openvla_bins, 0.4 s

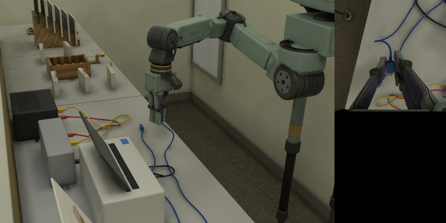R -26 17 1395, -5 93 37, -75 21 -63, 15. Base. Camera 666, 1 -92 -39

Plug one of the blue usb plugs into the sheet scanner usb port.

143 154 65 129 75 104 0 128 128 128
